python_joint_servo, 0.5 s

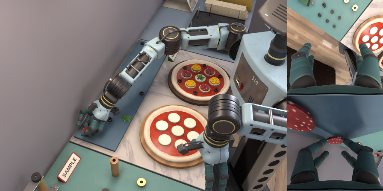R joints 91 13 -101 56 70 -44 -50, 734 -46 39, 67 19 -72, -27 96 0, 37, tips 18 -26 131, 19 27 132, -19 25 131, -19 -25 131. L joints -10 135 28 96 -44 95 -66, 417 318 266, 0 0 -100, 0 -100 0, 112, tips 19 66 131, 19 -66 131, -19 -66 131, -19 66 131. Torso joints 615. Base. Camera 676 659 964, -16 -66 -73, -98 22 2
right.servo_j([1.582, 0.228, -1.759, 0.977, 1.218, -0.766, -0.879])
right.gripper.move(0.037)
right.move_thumb(0.018, -0.026, 0.131)
right.move_index(0.019, 0.027, 0.132)
right.move_middle(-0.019, 0.025, 0.131)
right.move_ring(-0.019, -0.025, 0.131)
left.servo_j([-0.176, 2.358, 0.484, 1.675, -0.775, 1.665, -1.156])
left.gripper.move(0.112)
left.move_thumb(0.019, 0.066, 0.131)
left.move_index(0.019, -0.066, 0.131)
left.move_middle(-0.019, -0.066, 0.131)
left.move_ring(-0.019, 0.066, 0.131)
torso.move(0.615)
base.move(0.000, 0.000, 0.000)

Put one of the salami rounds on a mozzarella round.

right.servo_j([1.600, 0.236, -1.749, 0.991, 1.228, -0.786, -0.885])
right.gripper.move(0.020)
right.move_thumb(0.018, -0.021, 0.130)
right.move_index(0.019, 0.019, 0.130)
right.move_middle(-0.019, 0.019, 0.129)
right.move_ring(-0.019, -0.020, 0.129)
